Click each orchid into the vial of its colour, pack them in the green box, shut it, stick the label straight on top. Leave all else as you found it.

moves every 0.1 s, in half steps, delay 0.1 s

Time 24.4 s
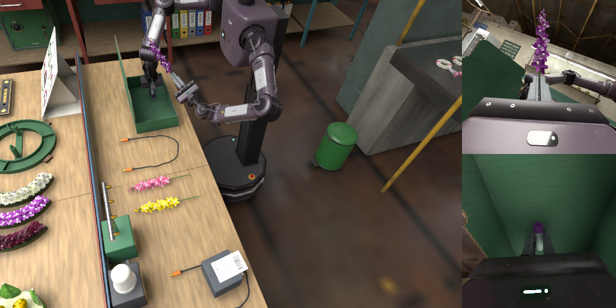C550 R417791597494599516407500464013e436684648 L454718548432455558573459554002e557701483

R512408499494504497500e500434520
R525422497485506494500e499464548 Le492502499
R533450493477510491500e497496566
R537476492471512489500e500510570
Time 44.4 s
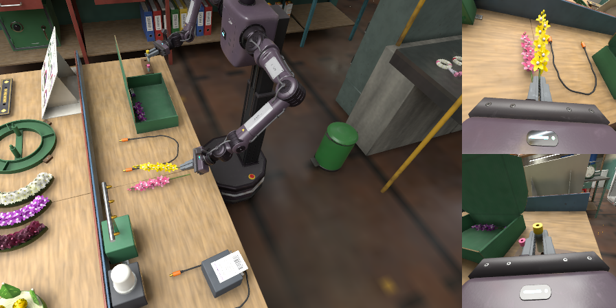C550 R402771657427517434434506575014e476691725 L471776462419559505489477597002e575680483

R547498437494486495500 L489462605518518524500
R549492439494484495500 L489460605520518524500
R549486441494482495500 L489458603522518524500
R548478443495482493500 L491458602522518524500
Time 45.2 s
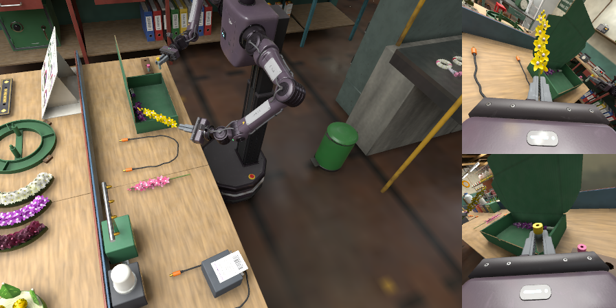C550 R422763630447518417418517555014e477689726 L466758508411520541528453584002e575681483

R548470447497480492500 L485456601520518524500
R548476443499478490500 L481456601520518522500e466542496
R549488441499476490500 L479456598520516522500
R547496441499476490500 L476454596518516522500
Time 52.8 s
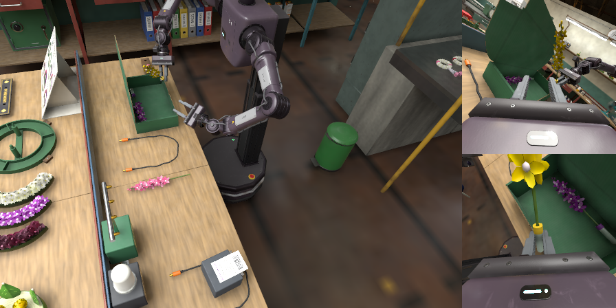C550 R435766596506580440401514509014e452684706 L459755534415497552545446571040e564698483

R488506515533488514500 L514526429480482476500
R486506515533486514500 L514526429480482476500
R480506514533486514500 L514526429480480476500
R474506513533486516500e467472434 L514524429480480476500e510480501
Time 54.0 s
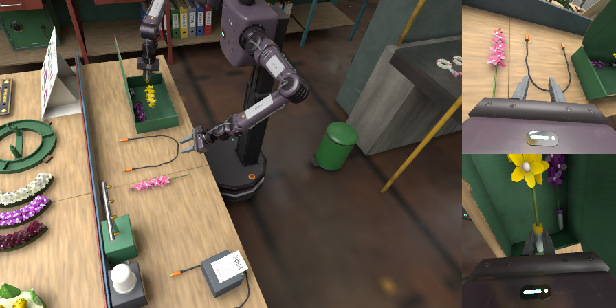C550 R408773604480598504406482472014e436673668 L470773483420559499482477596040e578676484

R473568507509492507500 L520522422481480474500
R491570505504498504500 L518522424482482478500
R500564504 L517518439486486482500
R502550502498500500516 L515512457489490487500
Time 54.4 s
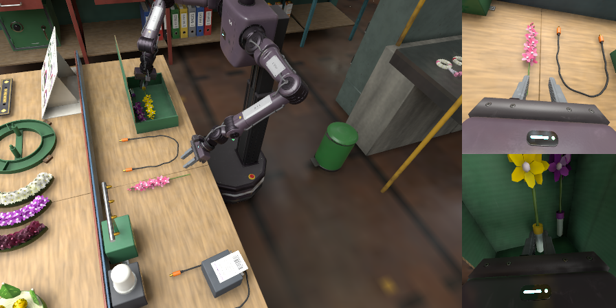C550 R403789605475596510408480466014e435680659 L474778466433572480466495594040e577676484

R504528502 L509504477493494491500
hold
hold
hold
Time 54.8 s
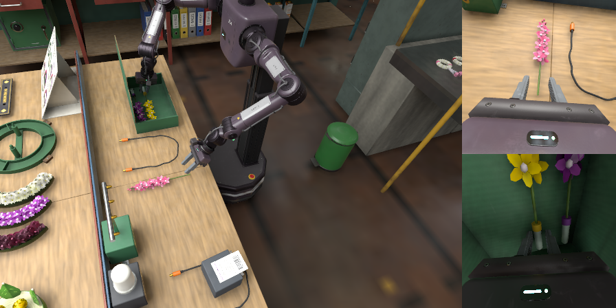C550 R403794605475596509408480466030e435684658 L475780461438574475463500593040e576677484

hold
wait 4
L499496506
R502498504
hold
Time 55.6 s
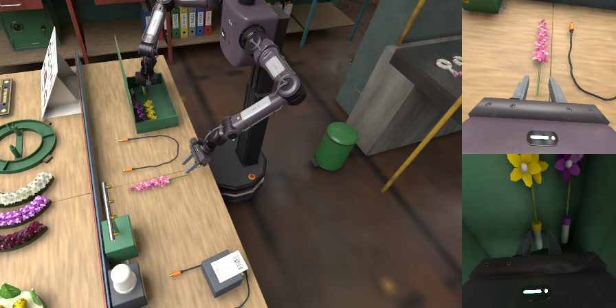C550 R403794605475596509408480466030e435684658 L475780461438574475463500593040e576678484

hold
hold
R502476502
R504448500
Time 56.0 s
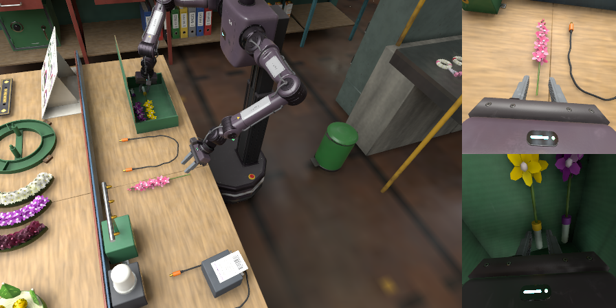C550 R403793605475596509408480466030e435684658 L475780461438574475463500593040e576678484

R504420500498500502500
R502404504496502502500
R493408513487508505500e507448551
R482426522477512508510
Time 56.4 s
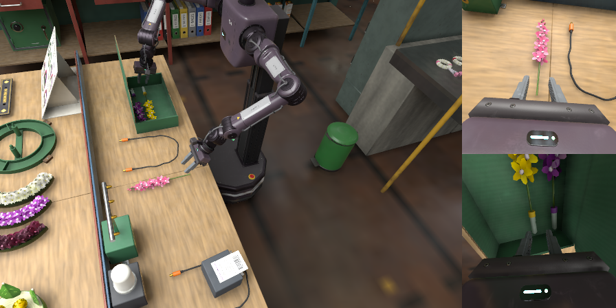C550 R403775605474596506408477468030e435675663 L475780461438574475463500593040e576678484

R473458527471514509500
R471484529467516510500
R469494527467516510500
R469496527467516510500
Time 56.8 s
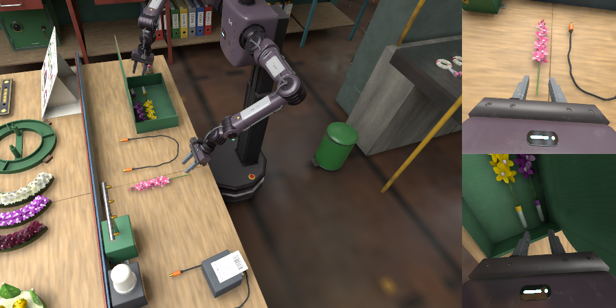C550 R397767611467593488407465485040e439671682 L475779462438574475463500593040e576677483

R469496527467516510500
R471494527467516510500
R471494527467516510500
R469494529467516510500
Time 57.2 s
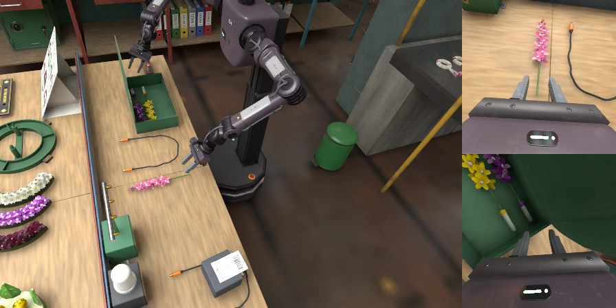C550 R390766616457585470410457507040e446676699 L475780461438574475463500593040e576678483

R472496531467516510500
R480496532467514510500
R494496534467514510500
R508498539467514510500
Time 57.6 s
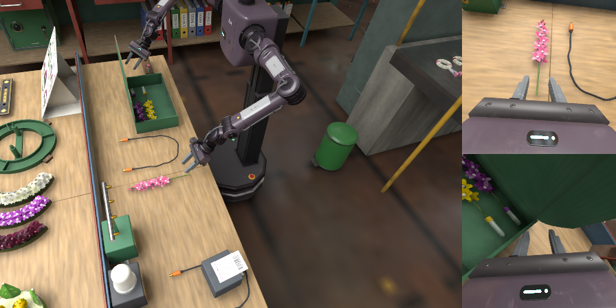C550 R384765622447572456415455528040e455680711 L475780462438574475463500593040e576678483

R526500543465512510500
R543502545465512510500
R561506549465510510500
R573508552463508508500
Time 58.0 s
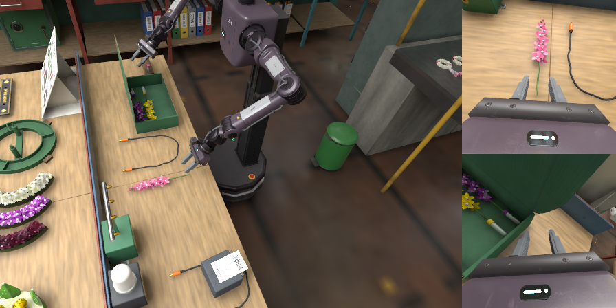C550 R391766632437555445422459548040e468683721 L475779462438574475463500593040e576678483

R577514553461508506500
R573520554461506506500
R561528553462502502500
R547536551462498498500e489528491
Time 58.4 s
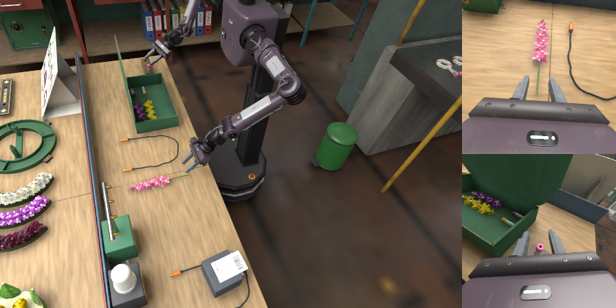C550 R407770644432535436427472562040e477684727 L475779462438574475463500593040e576678483

R531544548462496494500e478548482
R520548542465494490500e473556475
R509540531473494491500e473552473
R502530520483496494500
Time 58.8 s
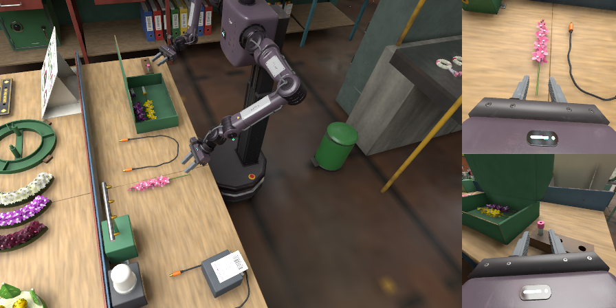C550 R413779655436520426423494564040e474693723 L475779462438574475463500593040e576678483

R501516510490498497500
hold
hold
R502498500500500500500
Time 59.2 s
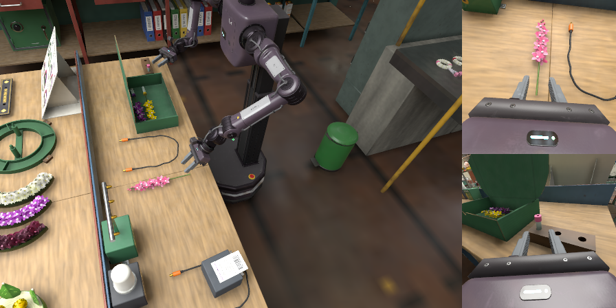C550 R413783656438517424422500563040e471699720 L475779462438574475463500593040e576678483

hold
hold
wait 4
R491502487 L488514497
R479506472 L475532491
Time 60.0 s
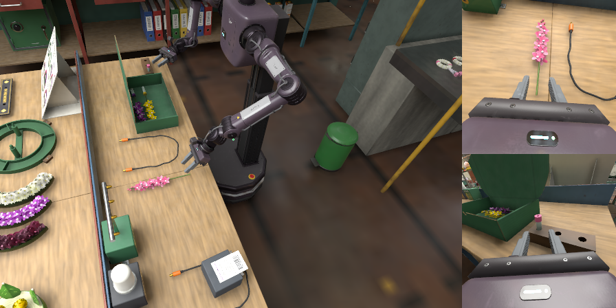C550 R412783656438517424422500563040e471699720 L474780461438574475463500593040e576678483

R466508458 L462550484500502500500
R461508454 L454558479
R468508460 L462550484
R479506472 L475532491
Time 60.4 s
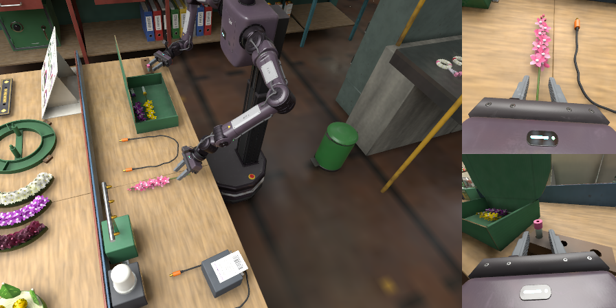C550 R405785647438517423422500563040e468702717 L465791458438574476464500593040e567688482

R493502487 L490512497
hold
R502498502 L504498502
R500498502500500498460 L502500502500502500460
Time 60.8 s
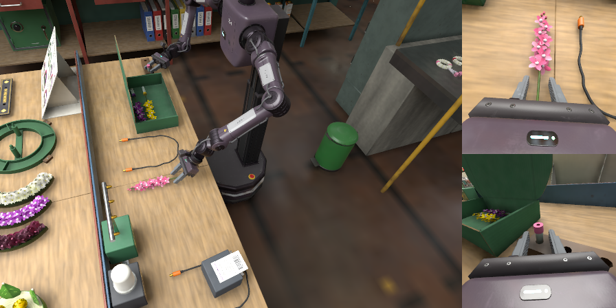C550 R403785644438517424422500563040e466704715 L463794457438574475464500593040e564693482

R500498500
hold
hold
hold
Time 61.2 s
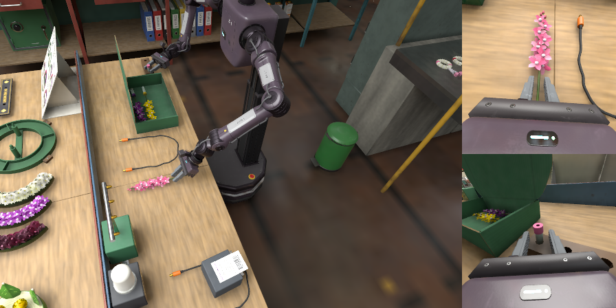C550 R403785644438518424422500563036e466703715 L463795457437574476465500593013e564693482

hold
hold
hold
hold
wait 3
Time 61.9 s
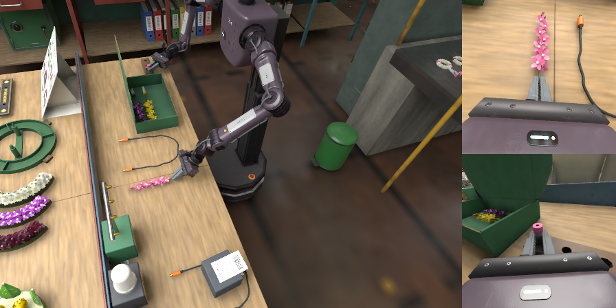C550 R403785644438518424422500563013e466703715 L463794457437574476464500593002e564693482

L502498498
hold
hold
hold
R502490502 L502472502
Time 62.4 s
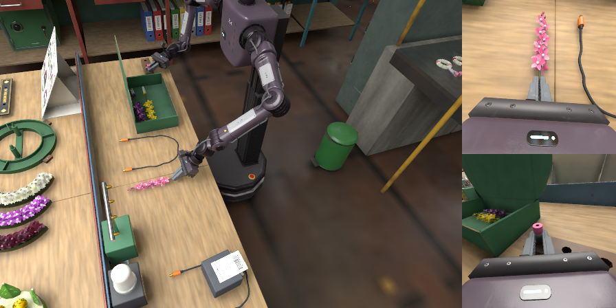C550 R403785644438518424422500563013e466703715 L463794457437574476464500593002e564693482

R502476500 L499446506502500502500
R504462502 L491434525507504511500
R504454500 L481432548514508520500
R509448491500498500500 L475440562522510524500
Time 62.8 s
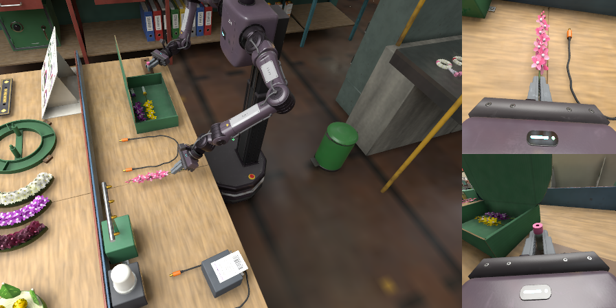C550 R403779644438518424423500563013e468699718 L461783460433572480466495594002e567688482

R516446480502496498500 L470450569523512527500
R526462467504494496500 L470454571523512527500
R535480453505492494500 L470456569523512527500
R540488448505490492500 L472456569523512529500
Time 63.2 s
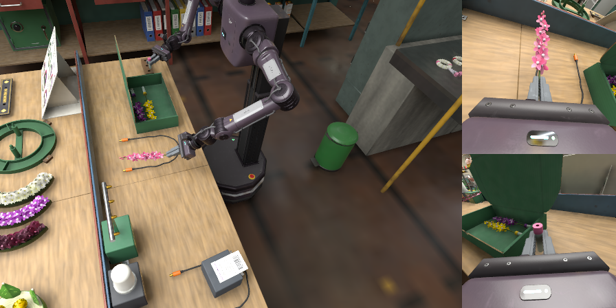C550 R407770638441521422421500561013e472691723 L454772475419559498478473594002e570684482

R540490448505490490500 L476454572523512529500
R542492448503490490500 L484452573523512529500
R546490449501488490500 L492452574521514528500
R546488451501486490500 L500450576521514528500
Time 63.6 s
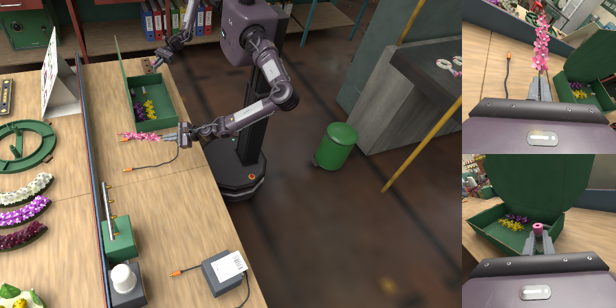C550 R416768626448527419416504555013e473689724 L449762491409539514494454588002e571685482

R548486451499484488500e492492497 L506450577519514528500
R548484451500484486500 L514450580519516530500
R548484451498482486500 L519448581519516530500
R547486453498482486500 L523450583517516530500
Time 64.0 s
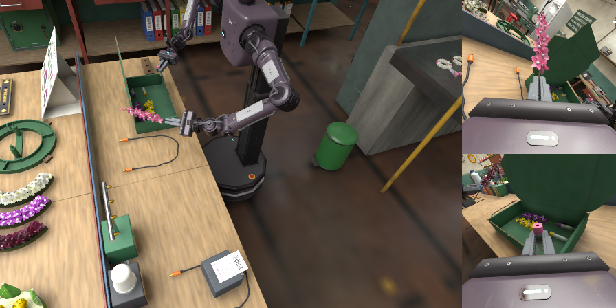C550 R426765615461531413411513544013e472688724 L451751508406515529515442580002e571686482

R547484453495482487500 L523450587517518530500
R547486455495482487500 L516452592515520530500e476528497
R547488455495482487500 L507454599515520530500e468540499
R545490455495482487500 L495456604513520528500
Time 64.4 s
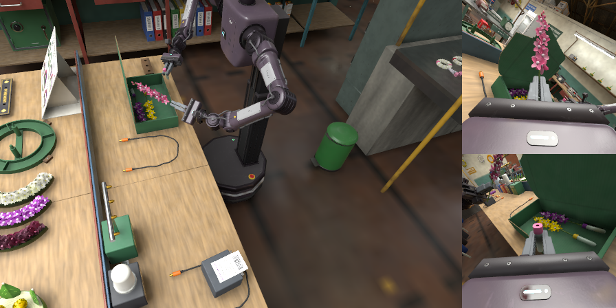C550 R437762605477532408408523531013e470688722 L455740528410490542540439569002e568691482

R543492456495482487500 L487464605513520526500
R542492460493482487500 L478468606511520525500
R542494460493484487500 L473470604508520523500
R542498460493484487500 L469472603508520521500
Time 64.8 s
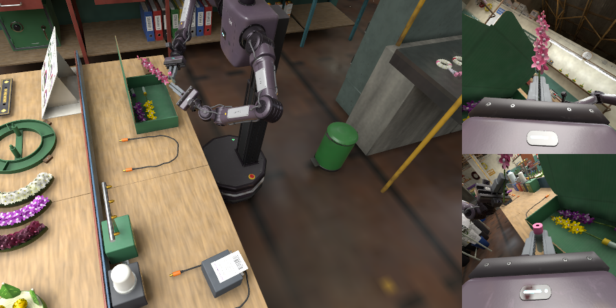C550 R446761595493529405407534517013e466691719 L450733552422468553561443556002e559704484

R542498462491482489500 L469476603508520519500
R538498468493484489500e471512471 L469476601508518519500e422556536
R533498471495488491500 L470476595506518519500
R525498477495490493500 L478480578506516517500
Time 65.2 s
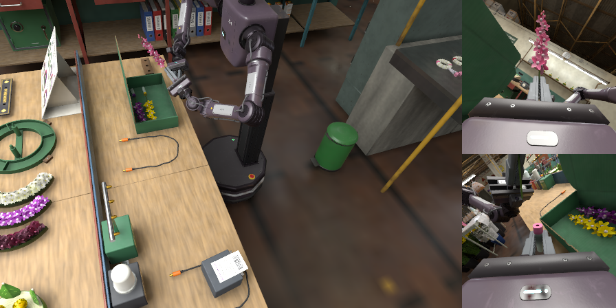C550 R455761587507524403409542504013e460694713 L443727574436454562576451542002e543718491

R518498484496492496500 L486486555505510513500
R511498493 L495492530501504506500
R506498499
hold
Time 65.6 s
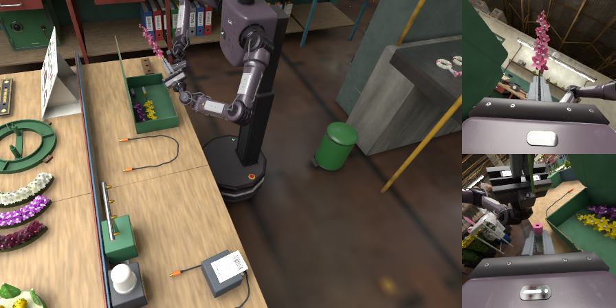C550 R457761584512522403411545499013e457696710 L439725585444447564583456536002e533725497

hold
hold
hold
R502498498 L502498498
R502498496 L502500496
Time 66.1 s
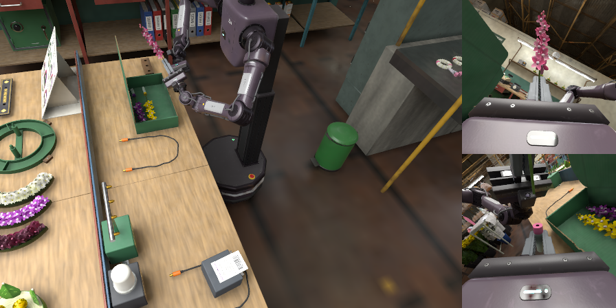C550 R457761584512522403411545499013e458696710 L439725584444448564582456536002e533725497

hold
hold
R502500500 L502498500
hold
L508508503
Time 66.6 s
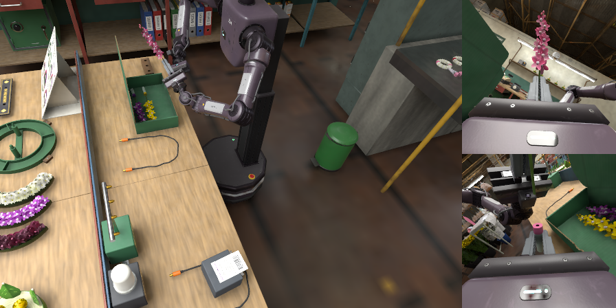C550 R457761584512522403411545499013e457696710 L439725584444448564582456536002e533725497

L517524506
L523536507
L524538505
L518528502
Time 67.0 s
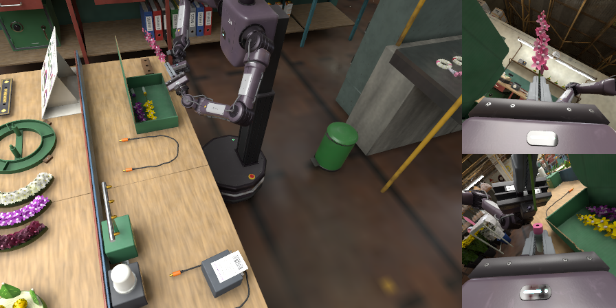C550 R457761584512522403411545499013e457696710 L442731585444448564582456536002e534727498

L510514501
hold
hold
hold
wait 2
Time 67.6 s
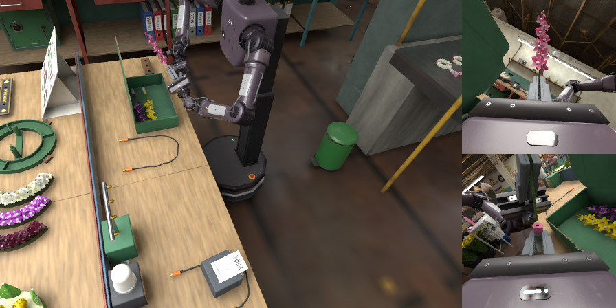C550 R457761584512522403411545499013e457696710 L444734585444448564582456536002e535728499

hold
L506506499
L510514497
L512522499
L516526502
L520532502
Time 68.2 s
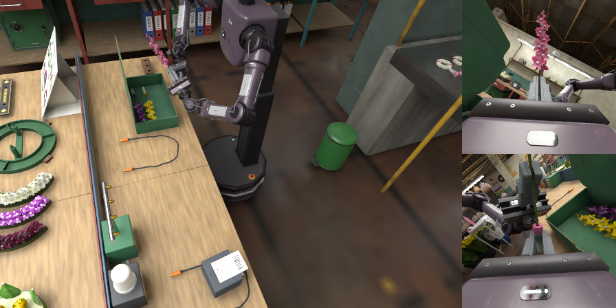C550 R457761584512522403411545499013e457696710 L445737585444448564582456536002e536729500

L520536502
L520532502
L516528502
L514526501
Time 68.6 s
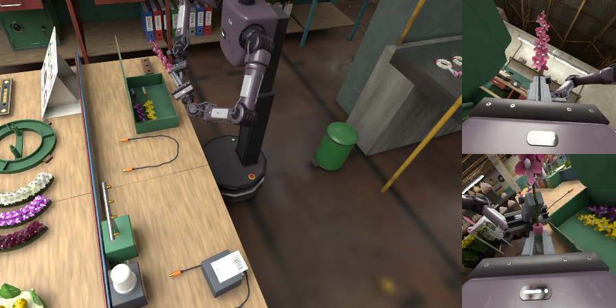C550 R458761584512523403411545499013e457696710 L449744586444447564582456536002e538732503

L516528502498502498500
L516526502
hold
hold
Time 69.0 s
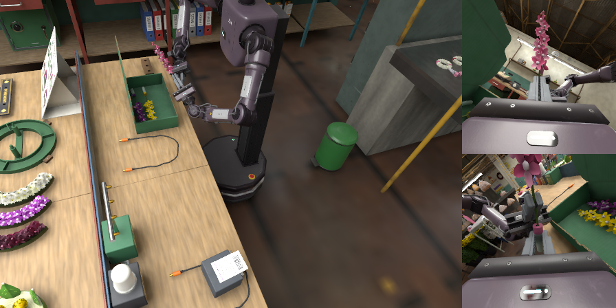C550 R459763584513525404411546500013e457696710 L450746586445446563583457536002e539734505

hold
L514526501
L518532502
L518532500
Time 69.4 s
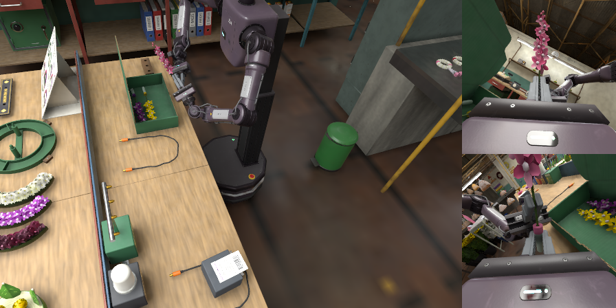C550 R459764585513525404411546500013e457696710 L450747586445445563583457535002e539735505

L516528500
hold
hold
L508514499
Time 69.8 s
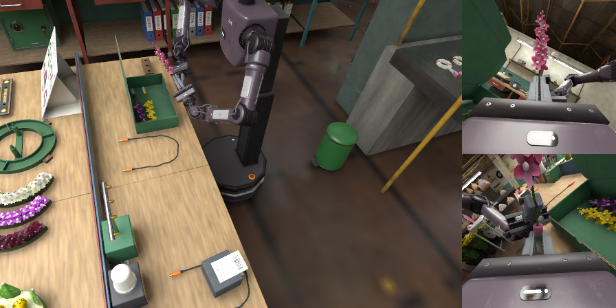C550 R459764585513526404411546500013e457696709 L451748586445445563583457536002e539735506

L502500498
L498490498
L496486498496502498533
L498490500
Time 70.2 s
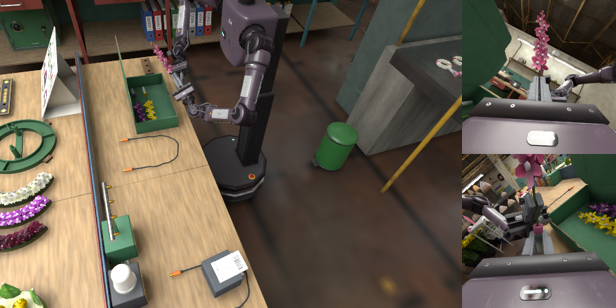C550 R458761584512523403411545499013e457696710 L449745586444447564583456536002e538733504

hold
L502498500
hold
hold
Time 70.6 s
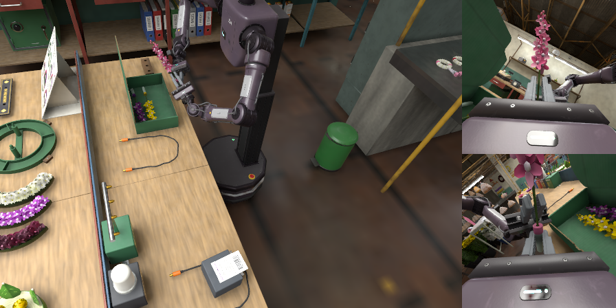C550 R457760584512522403411545499013e457696710 L449744586444448565583456536017e538732503

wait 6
L504498500
hold
hold
hold
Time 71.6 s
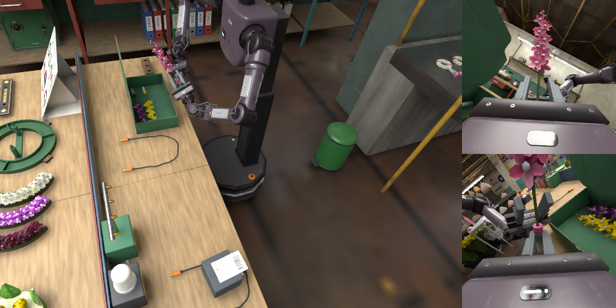C550 R457761584512522403411545499013e457696710 L449744586444448565582456536035e538732503

R504500500 L510496479
R504502500 L519492454
L524490428494502499500e524462460
L521488416488504499500e526444448
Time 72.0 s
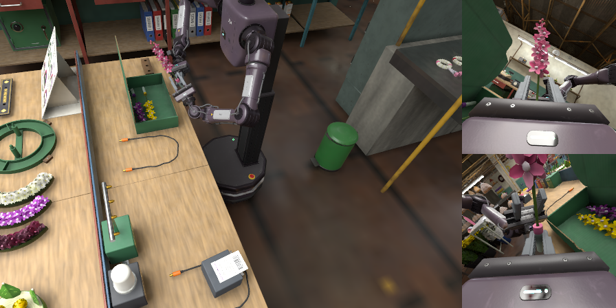C550 R458761584512522403411545499013e457696710 L451743579444449565582456536035e541730500

L507488432478506496500
L490490459469506493500
L481490474465508492500
R499498506 L478494480465508492500
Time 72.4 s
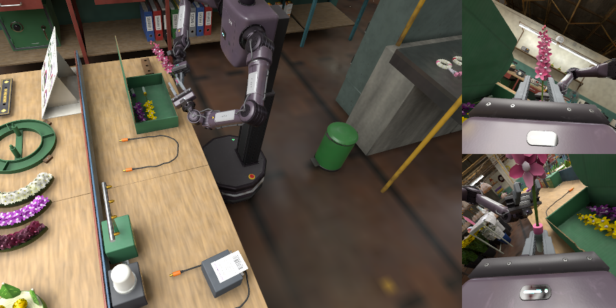C550 R458761583512522403411545499013e457696710 L451741566445464576582460540035e545715489

R498496522502498502500 L478494482465508492500
R496494536508496503500 L480494480465508492500
R493500531517492506500 L482494478465508492500
R488506519527486509500 L482492478465508492500
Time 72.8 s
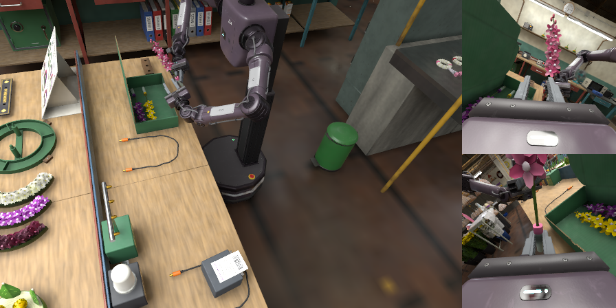C550 R456761589513527405410543500013e460694713 L446740561449490585583466545035e545702483

R485510512531484509500 L479490474465508492500
R485510512533484510500 L479488470465508492500
R484510514533484510500 L481484470465510492500
R486508515533484510500 L481478468465510492500
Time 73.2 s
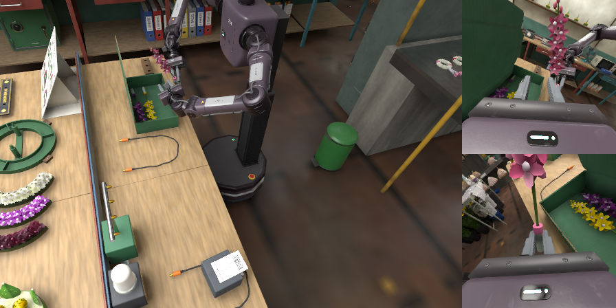C550 R453763591521550416407537498013e458688713 L441738555455516588584474548035e545692480

R486508515531484511500e467472468 L482474464465508492500
R486508515531484511500 L482470460463508490500
R486508515533484512500 L483466456463508490500
R487508513533484512500 L483462454465508492500
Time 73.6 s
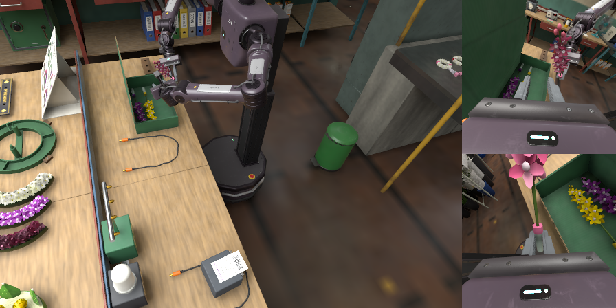C550 R449765595526570433405530495013e452682707 L437732546462543582585481549035e541682479

R489506511531484513500 L483462452465508490500
R489506511531484513500 L481462452465508490500
R491506511531482513500 L481468454465508490500e446434520
R491504511529482515500 L480474458465508490500e441434528
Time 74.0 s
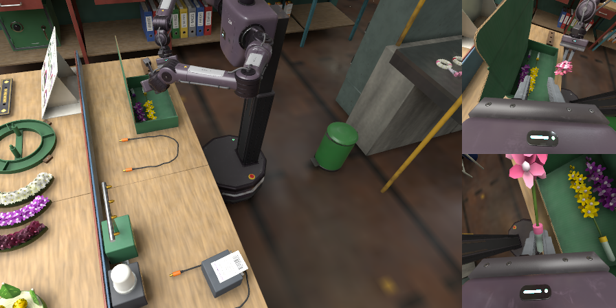C550 R446767597525586456403522489013e445676697 L432724535470565570587488548035e533671481

R491504511529484515500 L476482459463508490500
R487506511531484515500 L474490463463508490500
R478506514528484517500 L472496465465508490500
R468506517528484519500 L471504467465508490500
